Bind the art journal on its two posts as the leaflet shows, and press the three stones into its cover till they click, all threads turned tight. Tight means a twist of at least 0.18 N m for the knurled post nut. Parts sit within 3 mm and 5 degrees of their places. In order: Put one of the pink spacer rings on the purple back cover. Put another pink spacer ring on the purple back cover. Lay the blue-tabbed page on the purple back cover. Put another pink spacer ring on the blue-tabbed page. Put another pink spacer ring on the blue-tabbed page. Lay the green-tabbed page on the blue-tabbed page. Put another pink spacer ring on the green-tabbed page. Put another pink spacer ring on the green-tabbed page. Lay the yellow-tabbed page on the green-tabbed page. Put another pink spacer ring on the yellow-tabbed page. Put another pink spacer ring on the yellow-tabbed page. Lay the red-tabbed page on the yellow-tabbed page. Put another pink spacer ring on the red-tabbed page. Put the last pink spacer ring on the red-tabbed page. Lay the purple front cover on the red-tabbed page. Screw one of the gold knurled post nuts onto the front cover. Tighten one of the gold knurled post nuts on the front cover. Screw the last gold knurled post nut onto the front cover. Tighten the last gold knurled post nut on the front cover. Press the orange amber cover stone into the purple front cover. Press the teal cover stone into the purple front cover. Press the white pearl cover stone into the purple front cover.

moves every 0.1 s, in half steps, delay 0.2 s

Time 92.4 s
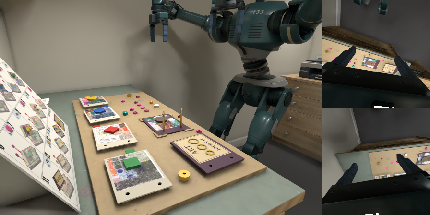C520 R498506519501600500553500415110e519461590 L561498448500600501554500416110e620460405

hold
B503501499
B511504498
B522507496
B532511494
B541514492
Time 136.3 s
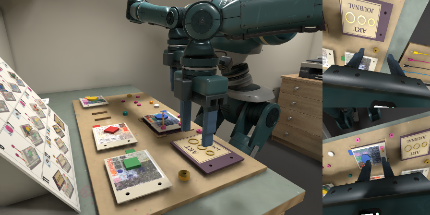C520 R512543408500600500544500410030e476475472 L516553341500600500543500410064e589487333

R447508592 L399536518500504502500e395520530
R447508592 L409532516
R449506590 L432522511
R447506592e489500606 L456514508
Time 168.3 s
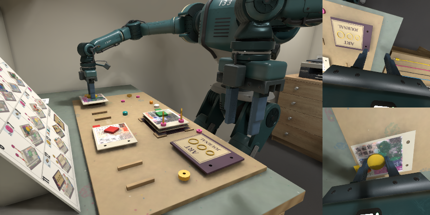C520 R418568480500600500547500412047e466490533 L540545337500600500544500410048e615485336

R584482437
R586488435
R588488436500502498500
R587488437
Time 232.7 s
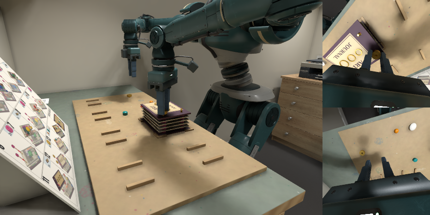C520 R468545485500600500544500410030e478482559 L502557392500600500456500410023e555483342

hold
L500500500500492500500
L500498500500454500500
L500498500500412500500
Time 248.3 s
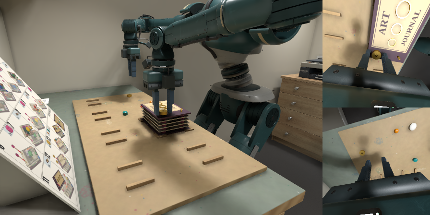C520 R468545485500600500544500410030e478482559 L502558392500600500587500550033e555487342

L500500500500390500500
L500500500500388500500
L500500500500388500500
L500500500500388500500e500500500
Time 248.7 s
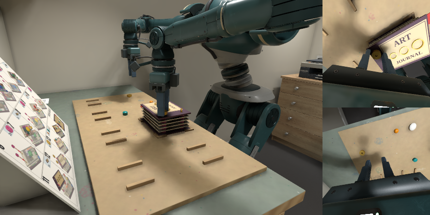C520 R468545485500600500544500410030e478482559 L502558392500600500522500598033e555489342

L500500500500390500500
L500500500500390500500
L502502500500390500500
L500500500500390500500
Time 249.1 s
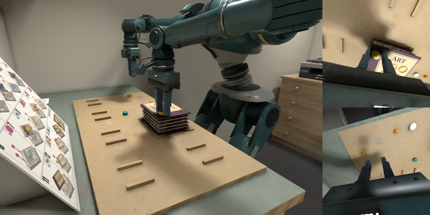C520 R467545485500600500544500410030e478482559 L502557392500600500442500581033e556489341

L500500500500390500500
L500500500500390500500e500500500
L500500500500396500500
L500500500500434500500
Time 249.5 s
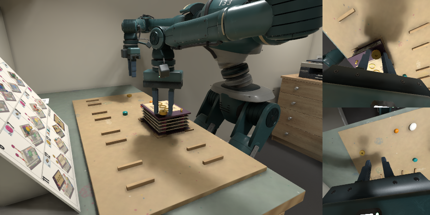C520 R468545485500600500544500410030e478482559 L502558392500600500401500511033e556492341

hold
L500500500
L500500500500500500481
hold
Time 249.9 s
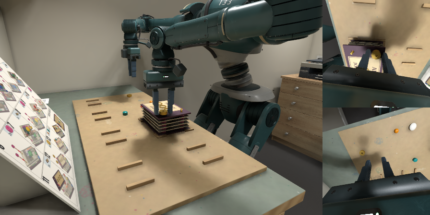C520 R468545485500600500544500410030e478482559 L502558392500600500404500472033e556492341

hold
hold
L500500500500508500500
L500500500500548500500
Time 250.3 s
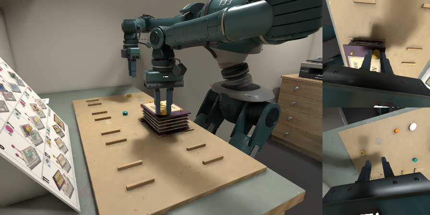C520 R468545485500600500544500410030e478482559 L502558392500600500404500472023e556492341

L500500500500588500500
L500500500500606500500
L500500500500610500500
L500500500500610500500e496486501
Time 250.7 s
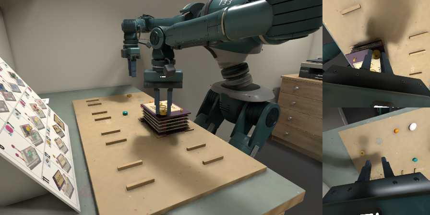C520 R468545485500600500544500410030e478482559 L502558392500600500401500516023e556492341

L500500500500612500500
L500500500500610500500
L500500500500612500500
L500500500500612500500
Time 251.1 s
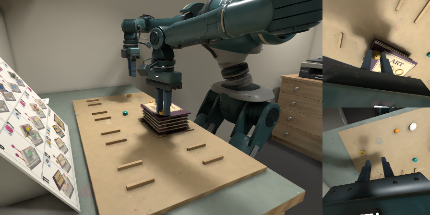C520 R467545485500600500544500410030e478482559 L502558392500600500446500584023e556490341

L500500500500612500500
L500500500500610500500e498486500
L500500500500610500500
L500500500500610500500
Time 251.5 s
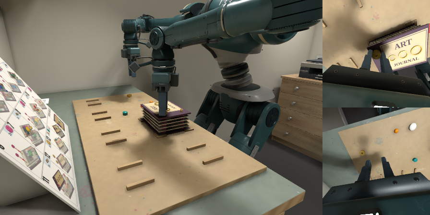C520 R468545485500600500544500410030e478482559 L502558392500600500527500596023e556489341

L500500500500612500500
L500500500500612500500
L500500500500610500500
L500500500500610500500e498488500
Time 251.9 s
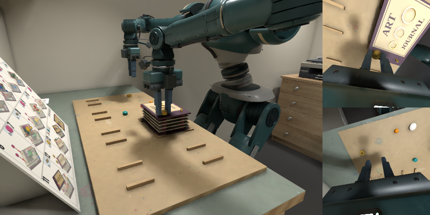C520 R468545485500600500544500410030e478482559 L502558392500600500589500545023e555487342

L500500500500610500500
L500500500500612500500
L500500500500612500500
L500500500500612500500
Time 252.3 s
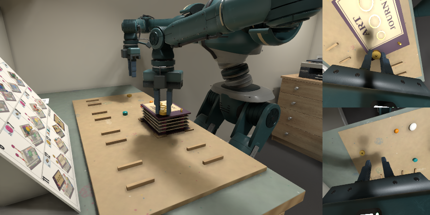C520 R468545485500600500544500410030e478483559 L502558392500600500593500464023e555486342

L500500500500612500500e500490500
L500500500500610500500
L500500500500610500500
L500500500500612500500
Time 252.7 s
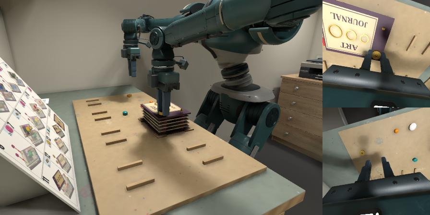C520 R467545485500600500544500410030e478482559 L502558392500600500535500406023e555485342

L500500500500604500500
L500500500500564500500
hold
L500500500500504500500
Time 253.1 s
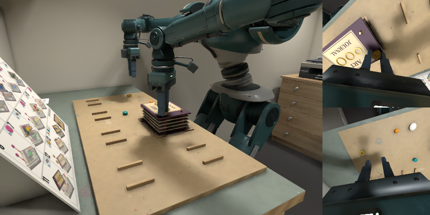C520 R468545485500600500544500410030e478482559 L502558392500600500461500408023e555484342

hold
hold
L500500500500500500510
hold
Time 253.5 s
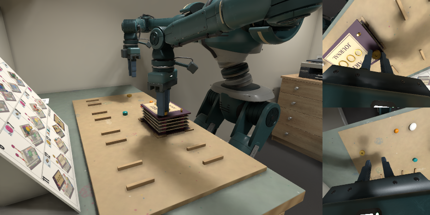C520 R468545485500600500544500410030e478482559 L502558392500600500457500410023e555484342

hold
hold
L500500500500492500500
L500500500500456500500e500498498
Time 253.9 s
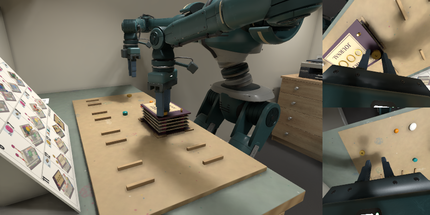C520 R468545485500600500544500410030e478482559 L502558392500600500457500410033e555484342

L500500500500418500500
L500500500500400500500
L500500500500396500500e498500500
L500500500500396500500
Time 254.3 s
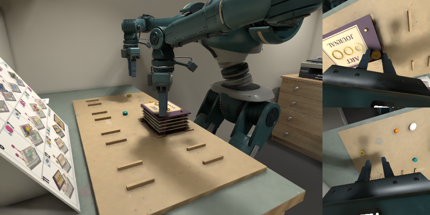C520 R468545485500600500544500410030e478482559 L502558392500600500496500400033e555484342

L500500500500394500500
L500500500500394500500
L500500500500398500500
L500500500500396500500e502502498
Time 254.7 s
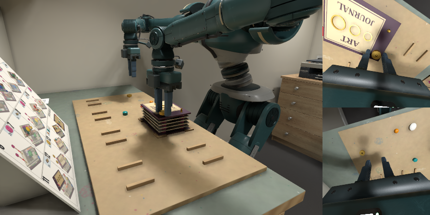C520 R468545485500600500544500410030e478482559 L502558392500600500569500427033e555485342

L500500500500396502500
L500500500500396502500
L500500500502396500500
L500500500502394500500e502500498
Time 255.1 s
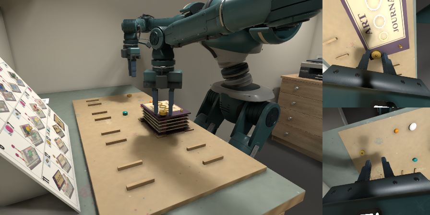C520 R467545485500600500544500410030e478482559 L502558392500600500600500496033e555486342

L500500500500396500500
L500500500500396500500
L500500500500396500500
L500500500500394500500
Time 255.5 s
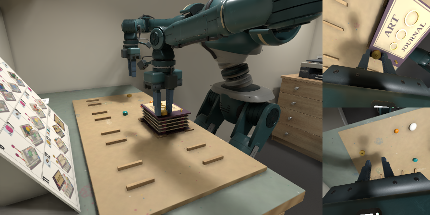C520 R468545485500600500544500410030e478482559 L502558392500600500573500568033e555487342

L500500500500396500500
L500500500500396500500
L500500500500396500500e500502500
L500502500500396500500
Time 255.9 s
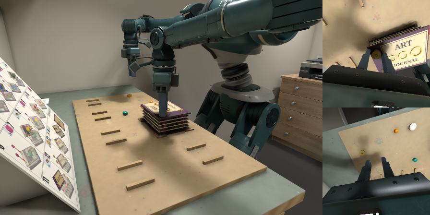C520 R467545485500600500544500410030e478482559 L502558392500600500503500600033e556489341

L500500500500394500500
L500500500500396500500
L498500500500402500500
L500500500500440500500e500498500
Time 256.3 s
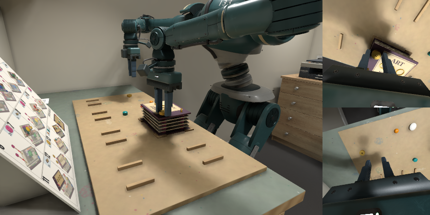C520 R467545485500600500544500410030e478482559 L502558392500600500431500573033e556490341

L500500500500478500500
hold
L500502500500500500481
hold
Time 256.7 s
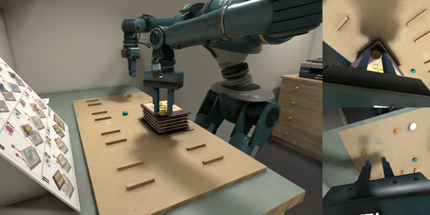C520 R468545485500600500544500410030e478482559 L502558392500600500410500543033e556491341

hold
hold
L500500500500508500500
L500500500500544500500
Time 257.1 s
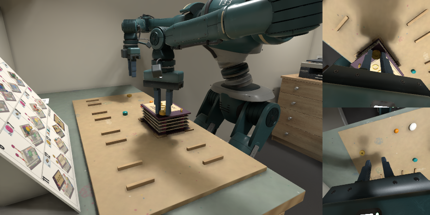C520 R468545485500600500544500410030e478482559 L502558392500600500410500543023e556491341

L500500500500582500500
L500500500500600500500
L500500500500604500500
L500500500500604500500e498486500
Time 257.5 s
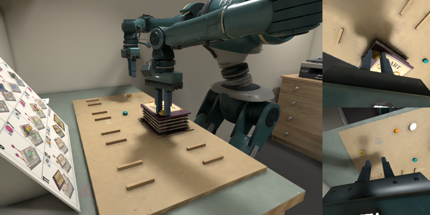C520 R468545485500600500544500410030e478482559 L502558392500600500435500576023e556490341

L500500500500604500500
L500500500500604500500
L500500500500604500500
L500500500500604500500
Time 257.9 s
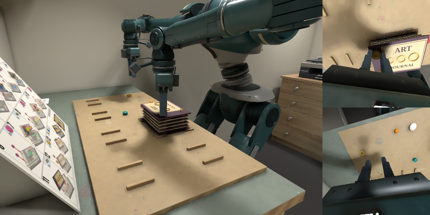C520 R468545485500600500544500410030e478482559 L502558392500600500507500600023e556489342

L500500498498604500500
L500500498498604500500
L500500498500604500500e498490502
L500500498500604500500
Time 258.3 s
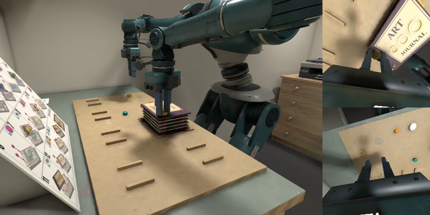C520 R467545485500600500544500410030e478482559 L502558392500600500576500565023e555488342

L500500498500604500500
L500500500500604500500
L500500500500604500500
L500500500500602500500
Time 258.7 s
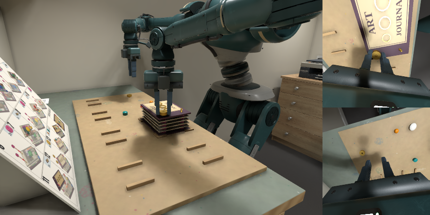C520 R468545485500600500544500410030e478481559 L502558392500600500600500493023e555487342

L498500500500604500500e496490501
L498500500500604500500
L498500500500606502500
L498500500500604502500
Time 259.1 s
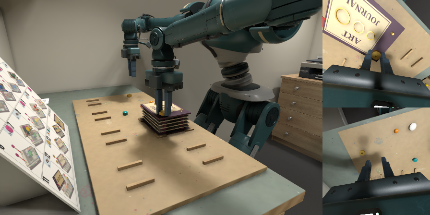C520 R468545485500600500544500410030e478481558 L502558392501600500566500425023e555486342

L498500500500604500500
L498500500500608500500e496492501
L500500500500600500500
L502500500500562500500
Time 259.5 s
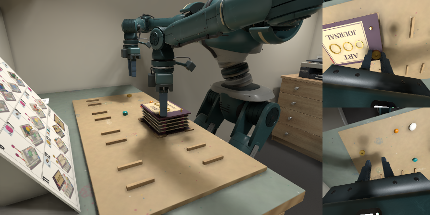C520 R468545485500600500544500410030e478482559 L502558392500600500495500400025e555485342

L502500500498524500500
L500500500
hold
L500500500500502500500
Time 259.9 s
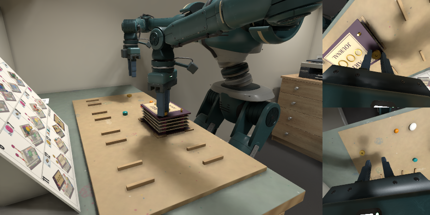C520 R468545485500600500544500410030e478482559 L502558392500600500458500409025e555484342

L500500500500522500500
L500500500500540500500
L500500500500532500500
hold
hold
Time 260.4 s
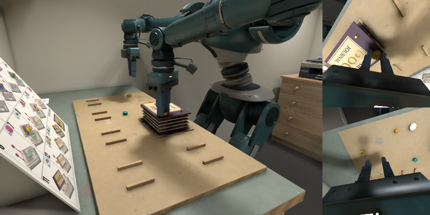C520 R468545485500600500544500410030e478482559 L502558392500600500444500417024e554484342

L500500500500500500510
hold
hold
hold
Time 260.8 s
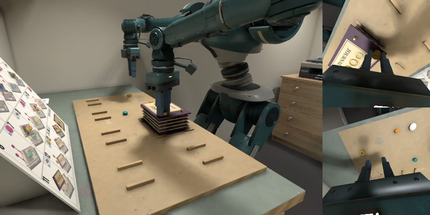C520 R468545485500600500544500410030e478482559 L502558392500600500440500420023e554484342

R500502502500498500508 L500496500
R494514511500492500500 L500480500
R489530523500484500500 L503464496500498500500
R483548534500476500500 L518462474500486500500
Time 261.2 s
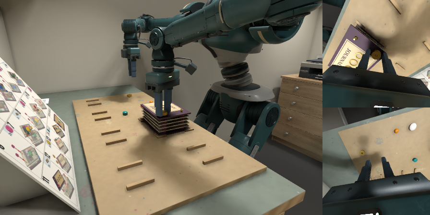C520 R467545485500600500544500410034e478482559 L502558392500600500440500420033e554484342

R480560544502468500500 L533472448500472500500
R478564545500466500500 L546482430500462500500e577486470
R478562545500466500500 L553488421500454500500
R483550538500474500500 L556490419500452500500
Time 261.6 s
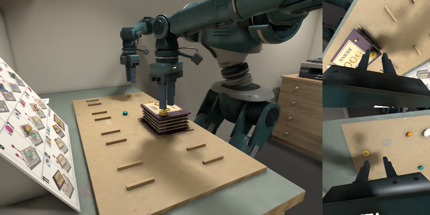C520 R464555492500600500559500419038e482485563 L506551387500600500449500414033e562481339

R488532525500482500500 L554492419500454500500
R492516511 L554492419500454500500
L554492417500452498500
R500500500 L554492419500454498500
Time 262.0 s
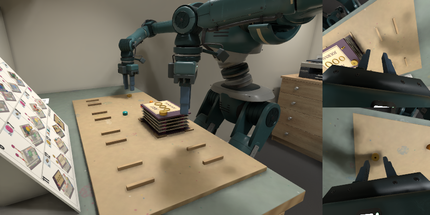C520 R460566500501600500574500433038e485488567 L518548369500600500481500402033e583480333

L554492417500454500500
L554492419500454500500
L551494422498456500500
L539494437498466500500
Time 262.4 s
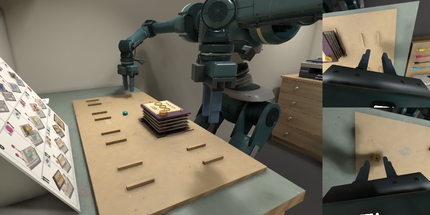C520 R460566500500600500575500433038e485488567 L530546351500600501517501401033e603482333

L528496457500476498500
R500500500 L515498478500488498500
hold
hold
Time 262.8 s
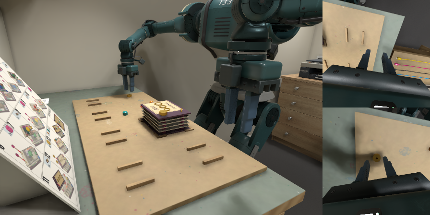C520 R460566500500600500575500433038e485488567 L539545337500600500542501409033e614484336

L498500502500500500500
R500502500
R500514500500498500500 L500500500
R500528498
